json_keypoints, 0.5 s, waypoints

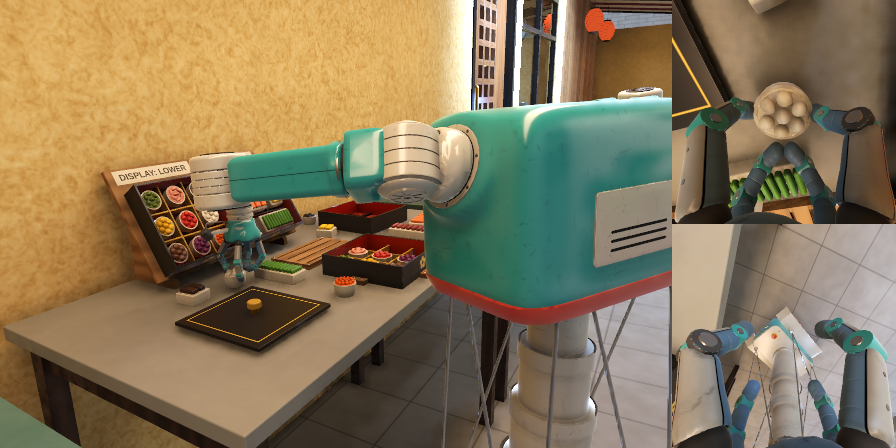R 356 -276 894, 0 -1 -100, -99 -10 0, 80, tips 0 -47 123, 47 0 123, 0 46 123, -46 0 123. L 545 393 813, -1 0 -100, 51 86 -1, 34, tips 0 38 122, 40 0 123, 0 -9 113, -9 0 112. Base. Camera -535 688 1188, 87 -43 -24, -45 -89 -4
{"right": {"points": [356.1, -274.8, 1013.7, 405.3, -270.4, 893.6, 306.3, -280.7, 893.9], "thumb": [0.0, -46.7, 123.1], "index": [47.0, 0.0, 123.3], "middle": [0.0, 46.3, 123.0], "ring": [-46.4, 0.0, 123.0]}, "left": {"points": [545.5, 393.3, 932.6, 558.4, 416.4, 812.5, 530.9, 369.7, 812.8], "thumb": [0.0, 38.1, 122.2], "index": [40.4, 0.0, 122.6], "middle": [0.0, -9.5, 112.6], "ring": [-8.9, 0.0, 112.3]}, "base": [0.0, 0.0, 0.000]}

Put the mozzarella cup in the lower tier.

{"right": {"points": [355.9, -274.8, 1013.8, 404.9, -270.4, 893.7, 306.3, -280.7, 894.0], "thumb": [0.0, -47.0, 123.1], "index": [46.8, 0.0, 123.3], "middle": [0.0, 46.6, 123.0], "ring": [-45.8, 0.0, 123.1]}, "left": {"points": [524.3, 360.8, 993.5, 546.4, 394.8, 873.3, 501.7, 325.9, 873.7], "thumb": [0.0, 38.4, 123.0], "index": [38.8, 0.0, 123.0], "middle": [0.0, -38.1, 122.7], "ring": [-37.6, 0.0, 122.4]}}
